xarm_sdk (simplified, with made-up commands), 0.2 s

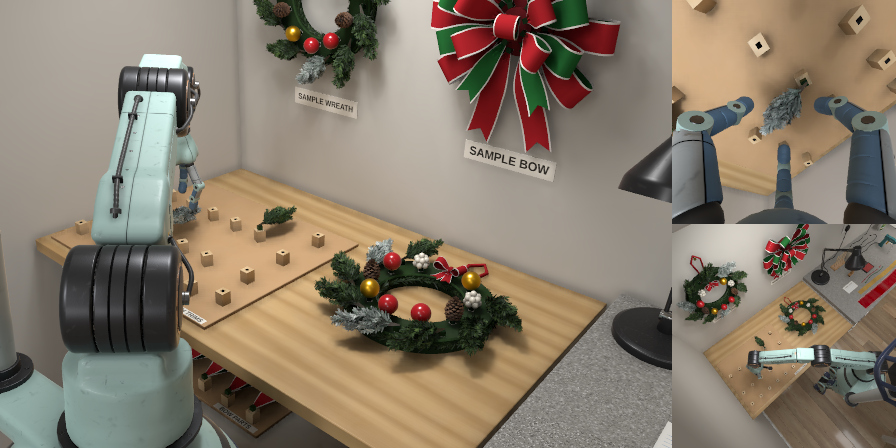R 500 500 102, 0 8 -100, -5 100 8, 77, tips 0 -47 147, 40 23 146, -40 23 147. Base. Camera -390 -549 690, 74 52 -43, 59 -81 3
arm.set_servo_cartesian([500.1, 500.3, 101.6, 175.4, 0.3, -176.9])
arm.set_gripper_position(460)
arm.move_thumb(0.0, -46.7, 146.8)
arm.move_index(40.1, 23.3, 146.3)
arm.move_middle(-40.1, 23.1, 146.6)
base.move(0.0, 0.0, 0.0)

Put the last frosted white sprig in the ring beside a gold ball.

arm.set_servo_cartesian([498.1, 514.2, 97.4, 174.9, 0.3, -175.4])
arm.set_gripper_position(462)
arm.move_thumb(0.0, -46.7, 146.7)
arm.move_index(40.1, 23.4, 146.2)
arm.move_middle(-40.0, 23.1, 146.7)
base.move(0.1, 0.1, 0.0)
